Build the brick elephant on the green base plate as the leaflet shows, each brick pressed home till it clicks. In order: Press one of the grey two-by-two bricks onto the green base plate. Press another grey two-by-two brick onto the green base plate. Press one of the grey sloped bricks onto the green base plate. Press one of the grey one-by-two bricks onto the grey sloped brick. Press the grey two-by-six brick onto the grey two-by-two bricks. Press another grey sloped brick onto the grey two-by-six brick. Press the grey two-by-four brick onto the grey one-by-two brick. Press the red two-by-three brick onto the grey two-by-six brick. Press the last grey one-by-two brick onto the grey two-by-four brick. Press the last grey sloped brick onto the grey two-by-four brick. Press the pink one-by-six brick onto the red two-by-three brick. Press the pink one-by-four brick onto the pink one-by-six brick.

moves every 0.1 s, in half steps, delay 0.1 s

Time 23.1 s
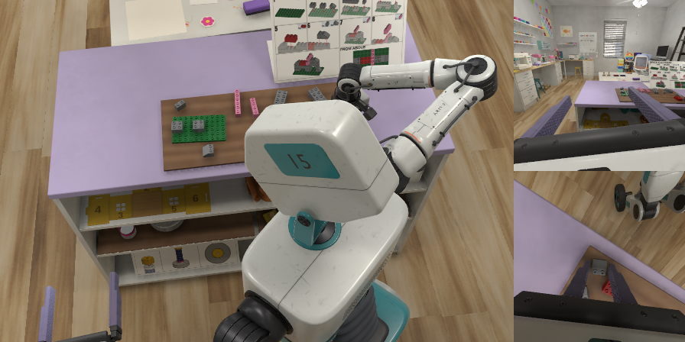C558 R556842488500600500414500449042e622748464 L405780358486509599598484515128e465827278

hold
R500500500500500500460
hold
hold
hold
hold
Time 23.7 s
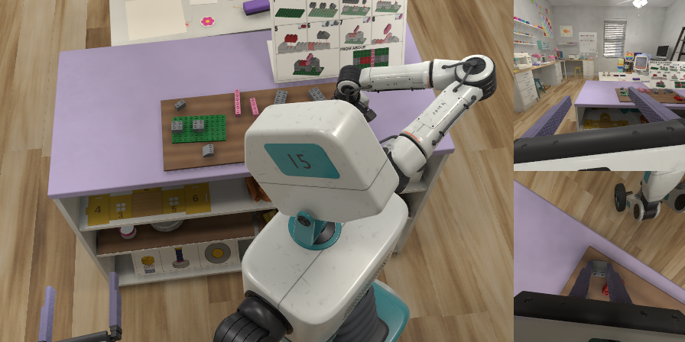C558 R556843488500600500414500449031e622748465 L405780358486509599598484515128e465827278

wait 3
R494482501500508500500
R489464501500518500500
R485452503500526500500
R480452502500534500500
R479470504500538500500
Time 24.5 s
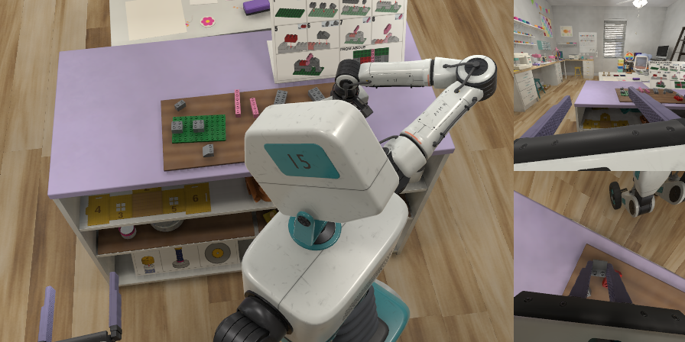C558 R554834489500600500407500464031e622748465 L405780358486509599598484515128e465827278

R478490506498538499500
R478500506498536499500
R478502503500536500500
R478502503502538501500
R478500506502538501500
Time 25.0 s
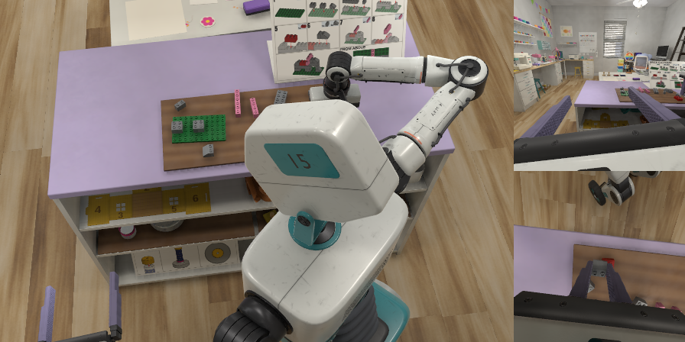C558 R548832489500600500400500496031e619754470 L405780358486509599598484515128e465827278

R479500504500538500500
R479500504500538500500
R479500504500536500500
R478500503500536500500
R476500504500538500500
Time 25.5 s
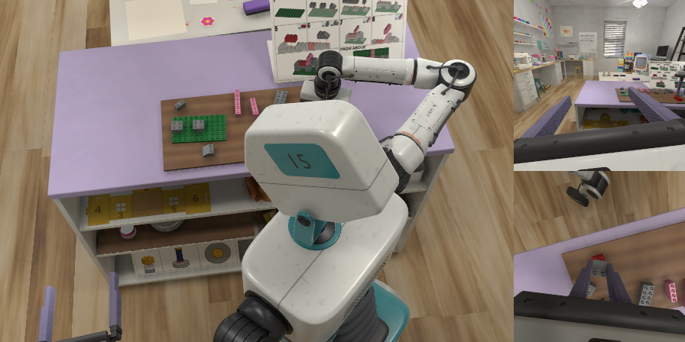C558 R542832491500600500405500532031e615762474 L405780358486509599598484515128e465827278

R478500506500538500500
R479500504500536500500
R479500504502536501500
R478500503502538501500
R478500503500538500500
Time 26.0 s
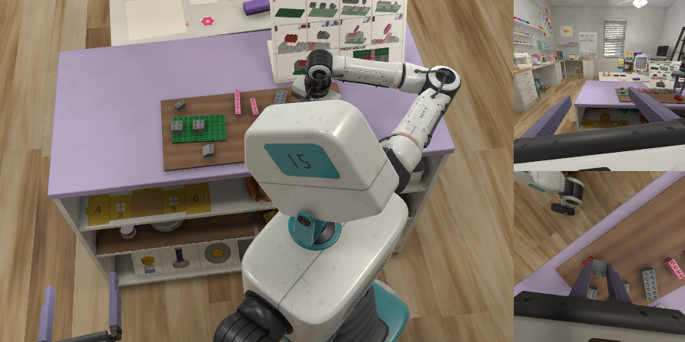C558 R536832492500600500423500564031e609772479 L405780358486509599598484515128e465827278

R479500504500538500500
R478500506500538500500e476520512
R479502504500536500500
R478500503500536500500
R478500503500538500500
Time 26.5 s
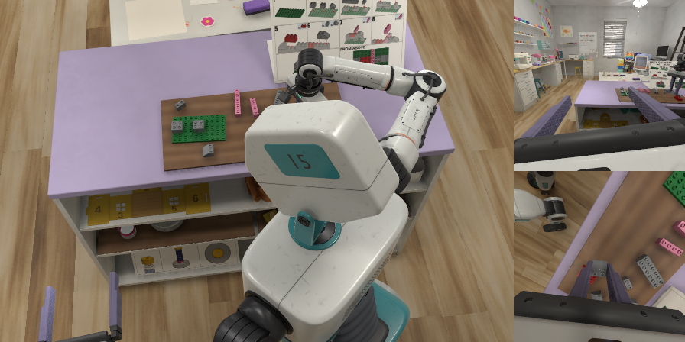C558 R530832493500600500451500587031e603779482 L405781358486509599598484515128e465827278

R479500504500538500500
R479500504500536500500
R479500504500536500500
R478500503500538500500e478504508
R479500504500538500500e478498508
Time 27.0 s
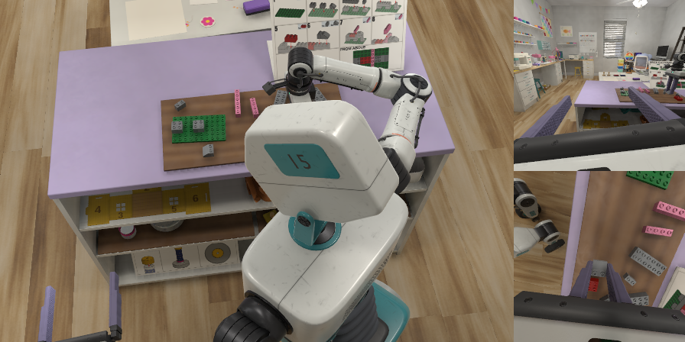C558 R524832494500600500485500599031e595785484 L405780358486509599598484515128e465827278

R476500504502536501500e477504507
R479500504502536501500e481504505
R479500504500538500500e479498507
R479500504500538500500e477498507
R476500504500536500500e481492508
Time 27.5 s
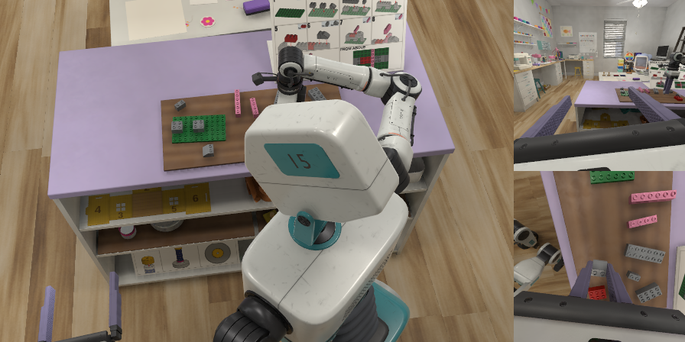C558 R518832495500600500522500598031e589785486 L405780358486509599598484515128e465827278

R478500503500536500500e481490508
R479500504502538501500
R479500504502538501500
R479500504500538500500e478496506
R478500506500538500500e479490507
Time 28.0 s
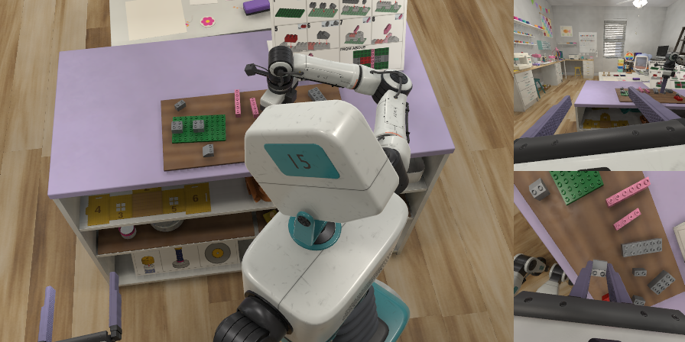C558 R511832496500600500555500583031e583784488 L405780358486509599598484515128e465827278

R476500504500536500500
R478500503499536502500
R479500504502538501500
R479500504502538501500e482492504
R478500503500536500500e481486505
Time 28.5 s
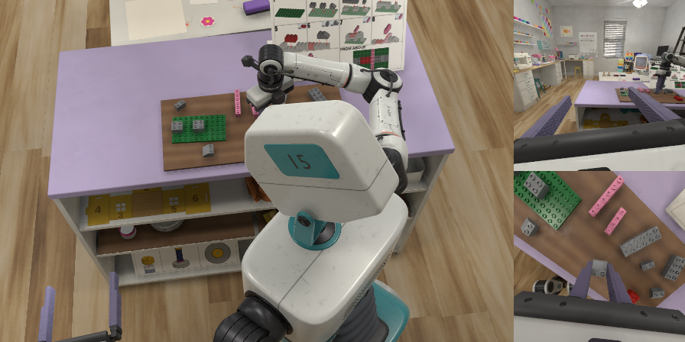C558 R505832497500600500582500558031e577784489 L405780358486509599598484515128e465827278

R478500506500536500500
R479500504500538500500
R479500504500538500500
R476498504500536500500
R476500504500536500500e482486504
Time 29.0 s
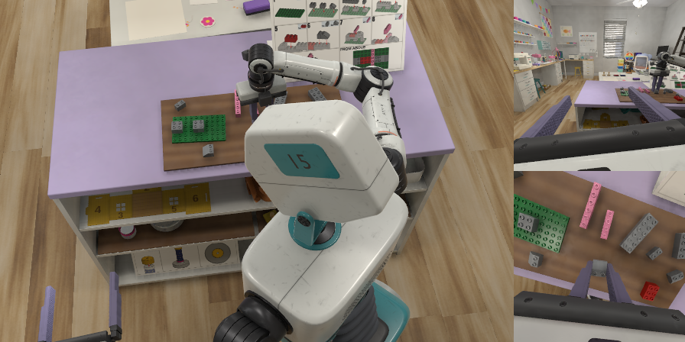C558 R499832498500600500597500525031e571783490 L405780358486509599598484515128e465827278

R479500504502538501500
R479500504502538501500
R479500504500538500500
R479500504500536500500
R479500504500536500500
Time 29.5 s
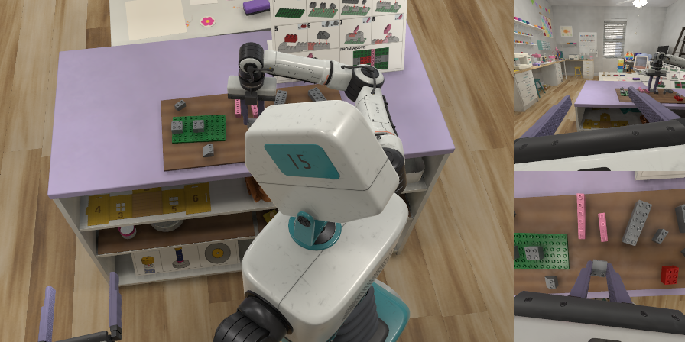C558 R492832499500600500599500485031e564782490 L405780358486509599598484515128e465827278

R478500503500538500500
R476500504500538500500
R478500506502536501500
R479500504502536501500
R480500502500534500500e483492499
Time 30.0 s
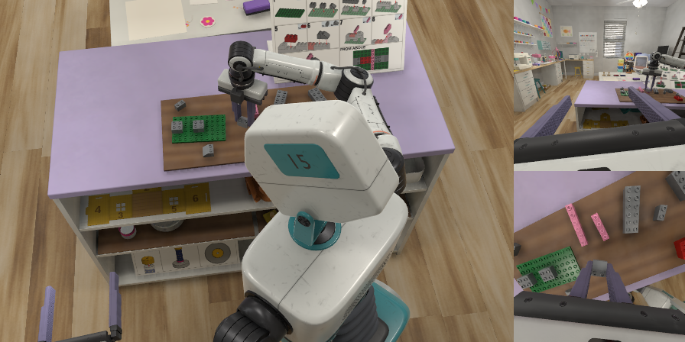C558 R487832500500600500589500454031e559782490 L404780358486509599598484515128e465827278

R488500503500522500500
hold
R500500500
hold
R500500500500502500500
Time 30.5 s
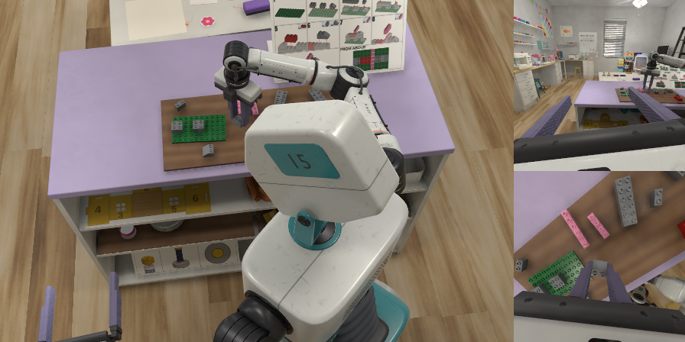C558 R484832501500600500580500439031e556781490 L405780358486509599598484515128e465827278

R492500501500516500500
R482500504500530500500
R478500506500536500500
R478500503500538500500
R478500503500538500500
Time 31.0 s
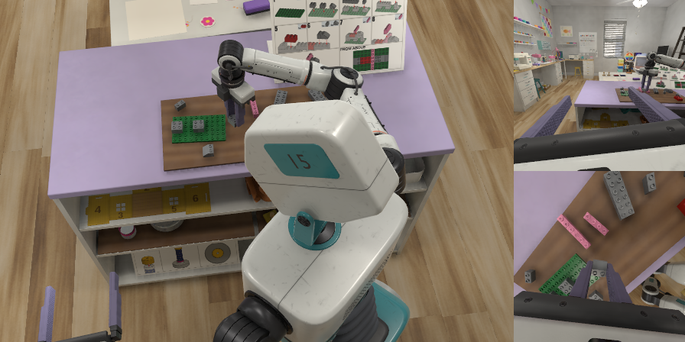C558 R480832502500600500560500420031e551782489 L405780358486509599598484515128e465827278

R478498506500538500500
R478498506502538501500
R478500503502536501500
R478500503500536500500
R479500504500538500500
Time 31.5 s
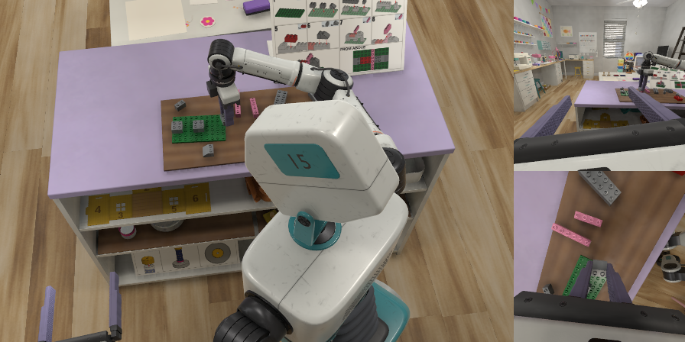C558 R474832502500600500532500405031e546782487 L405780358486509599598484515128e465827278

R479500504500536500500
R482500504502530501500
R489500501502520501500
R496502502500510500500
R499510502
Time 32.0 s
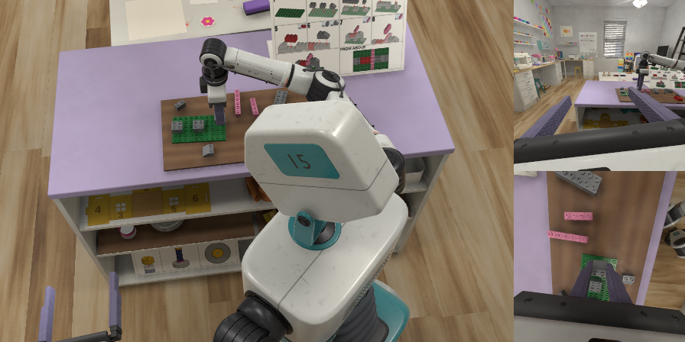C558 R470832503500600501505501400031e541781486 L405780358486509599598484515128e465827278

R500516500
R500512500
hold
hold
hold
R498514499
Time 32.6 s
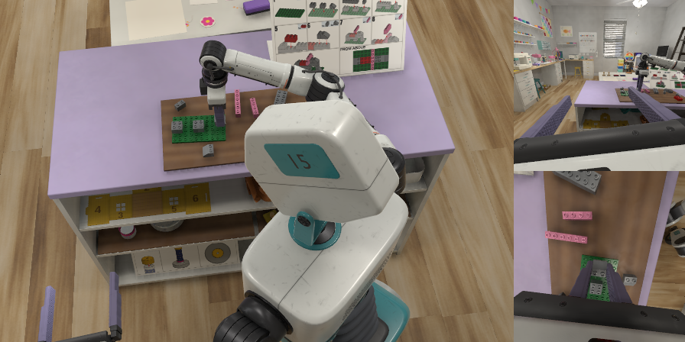C558 R470834504500600500504500400031e541782485 L405780358486509599598484515128e465827278

R498526499
R498526499
R498520499
R500518500
R500516500
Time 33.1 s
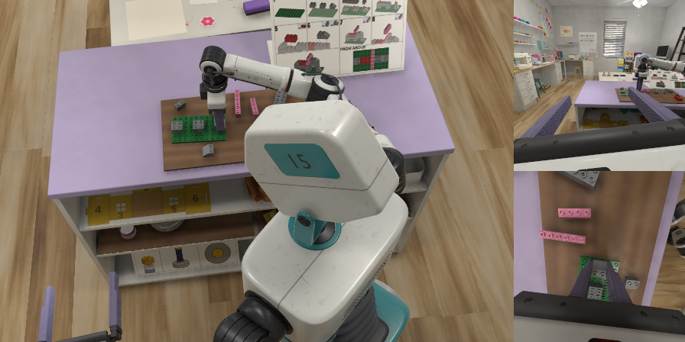C558 R469839503500600500504500400031e541784485 L405780358486509599598484515128e465827278

R500516500
R500524500
R500524500
hold
hold
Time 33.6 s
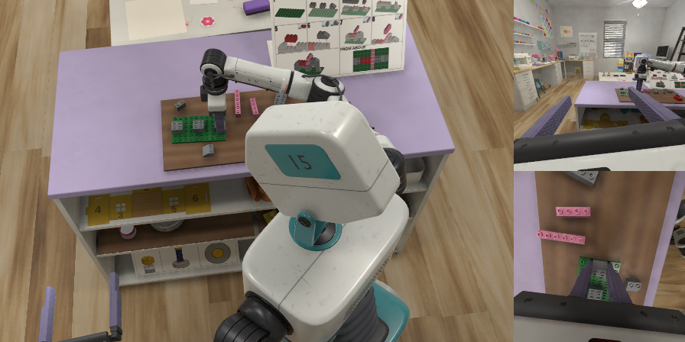C558 R469841503500600500504500400031e541785485 L405780358486509599598484515128e465827278

R500510500500500500511
R500502500
R500500500
hold
hold
R502498501
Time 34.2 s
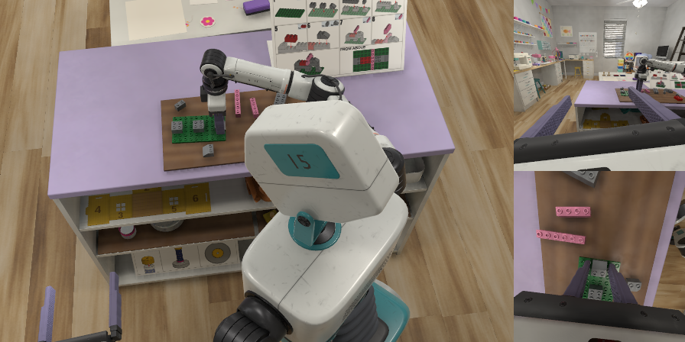C558 R469841503500600500504500400042e541785485 L405780358486509599598484515128e465827278

hold
hold
hold
R503484500498498499500
R510466503500496497500
R528466507501486496500
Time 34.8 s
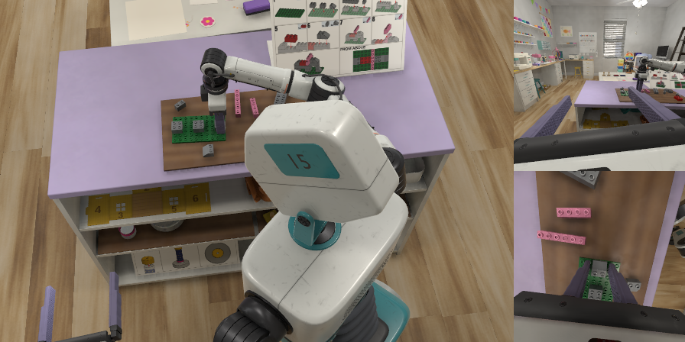C558 R470840503500600500505500400042e541785485 L405780358486509599598484515128e465827278

R547476511500474490484
R559488516501468488500
R563496516503466487500
R565502515503466487500
R563500516504466488500e544486512
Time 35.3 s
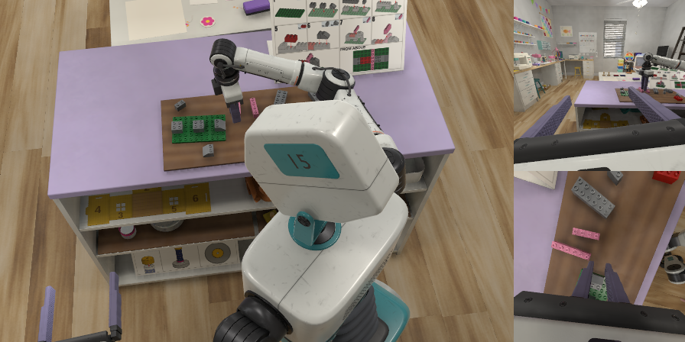C558 R482834507509600503528500404026e548781488 L405780358486509599598484515128e465827278

R565500515505466487500e550478511
R565500515506466489500e551482509
R563500516506466489500e555480508
R563500516507466488500e555480505
R565500515509466489500e557486502
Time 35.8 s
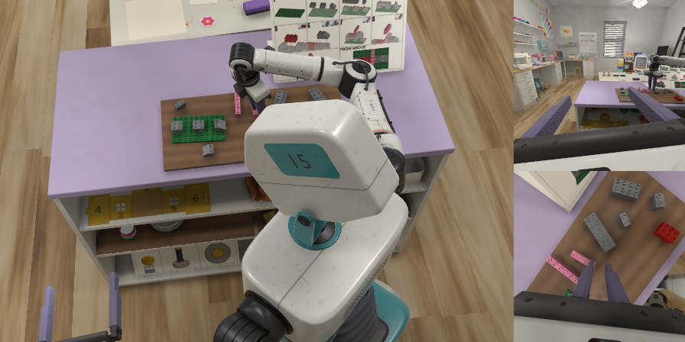C558 R500834511517598513559501419026e563777491 L405781358486509599598484515128e465827278

R565500515507466491500
R565500515507466491500
R563500516509466492500
R563500516511466493500
R562500515511468493500
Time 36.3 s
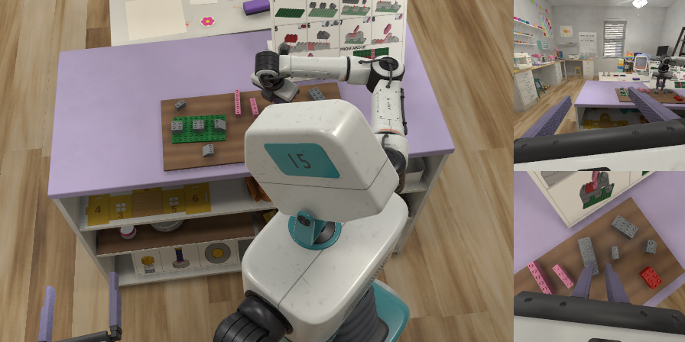C558 R518834516519594527582500443026e580774490 L404780358486509599598484515128e466827278

R550500511508474493500
R535500507505482497500
R519500505504490498500
hold
hold
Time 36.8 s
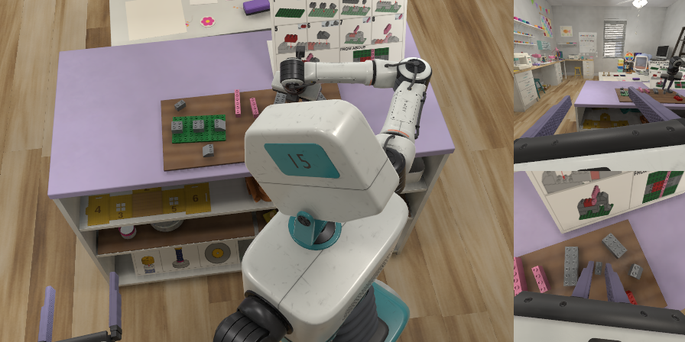C558 R530834518515591538593500462026e595772486 L405780358486509599598484515128e466827278

hold
R500514500
R500528500
R498536499
R498534499497500500500
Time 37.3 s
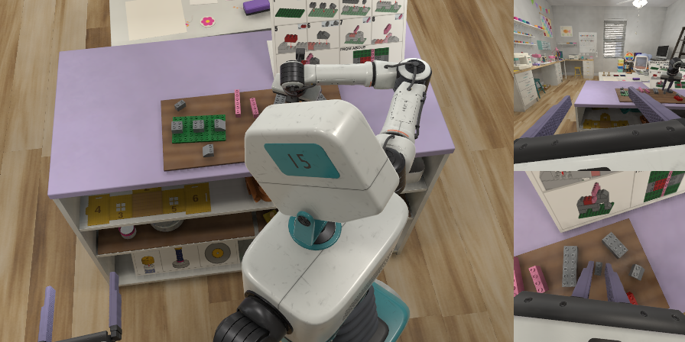C558 R530838518516591538593500462026e594773486 L405780358486509599598484515128e466827278

R500522500
R500508500500500500500
hold
R500500500500500500475
hold
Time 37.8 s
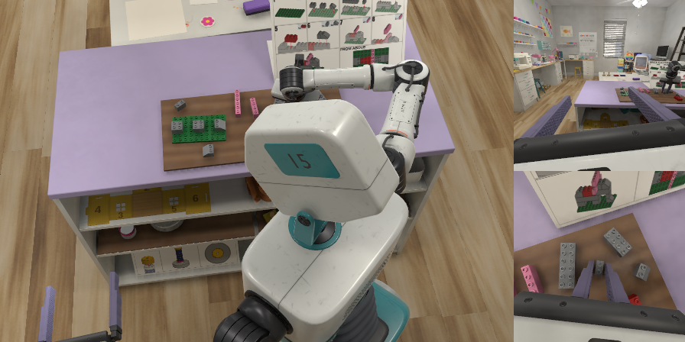C558 R530842518516591537593500462026e594774486 L405780358486509599598484515128e466827278

hold
hold
hold
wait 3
R493482499
R482462496500498500500
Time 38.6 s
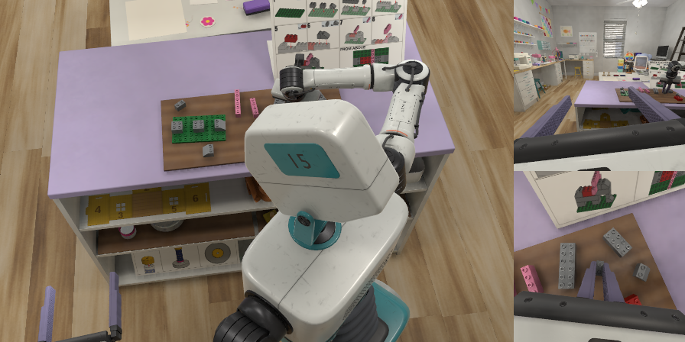C558 R530842518516591537593500462015e594774486 L405780358486509599598484515128e466827278

R453452489500490500500
R424452484500484500500
R405470479500482500500e418498520
R399490477500480500500e414500516
R398500478502480501500
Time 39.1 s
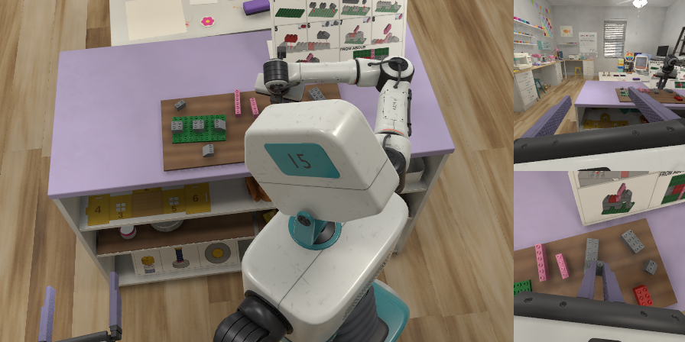C558 R514831515512592538596500472015e581773490 L405780358486509599598484515128e466827278

R398502478502480501500
R396500477500480500500
R396500477500480500500
R399500477500478503500
R402500476500480503500
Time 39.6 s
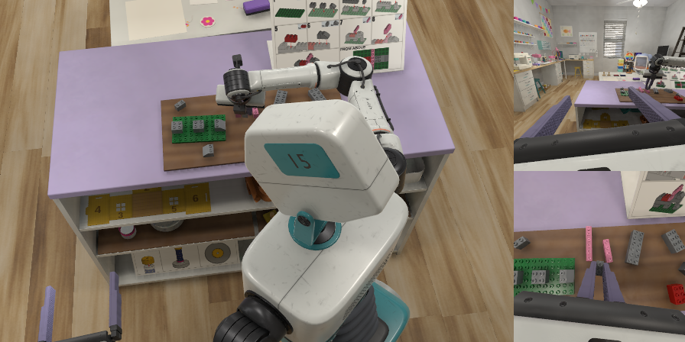C558 R483831508504592540600499493015e552775490 L404780358486509599598484515128e465827278

R420500483500484503500
R443500488502488501500
R471508495
R491514498
R500512500499498502500
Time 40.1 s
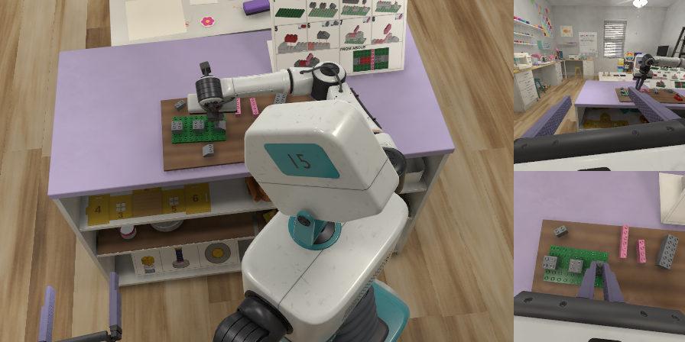C558 R467832504499591541600499504015e541775487 L405780358486509599598484515128e465827278

hold
hold
hold
R501504498
R501506498
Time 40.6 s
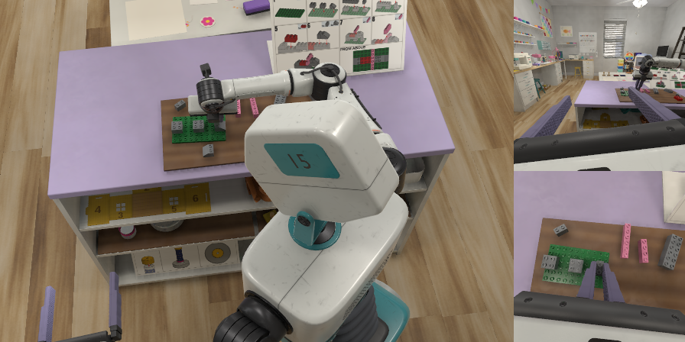C558 R467833504498592540600500504015e542776487 L405780358486509599598484515128e465827278

R501510498
R500514500
R500514500
R500516500
R500514500
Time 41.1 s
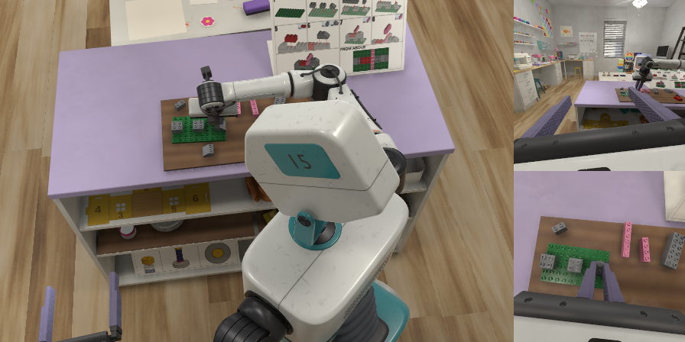C558 R467836504498591541600500504015e542777487 L405780358486509599598484515128e466827278

R500514500
hold
hold
R500506500498500499511
R500500500
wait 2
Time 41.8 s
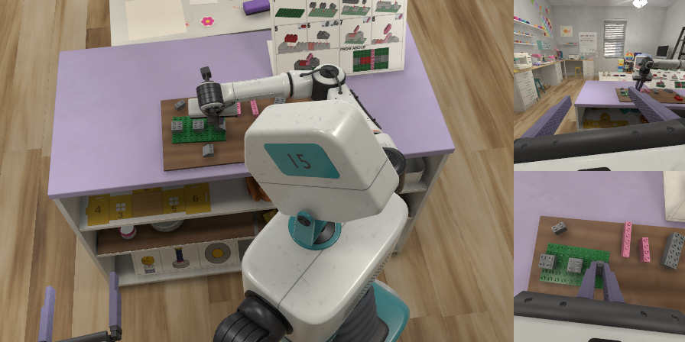C558 R467836504499591541600500504015e542777487 L404781358486509599598484515128e466827278

hold
hold
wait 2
R500482500
R504464501
R521462509500504500500
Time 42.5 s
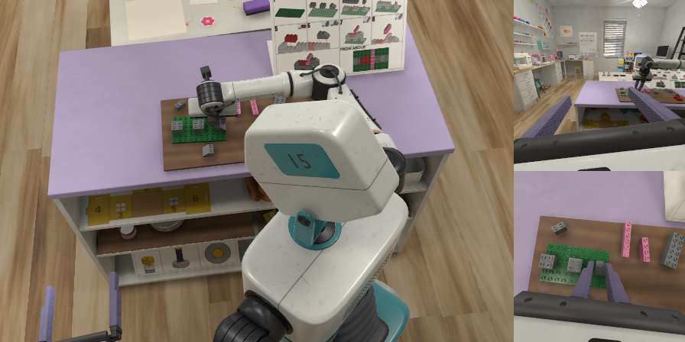C558 R467834504499591540600500504026e542776487 L405780358486509599598484515128e465827278

R541470519500508500516
R566482529500512500500e556486516
R586496537502514501500
R593502540503516500500
R593502540501516498500
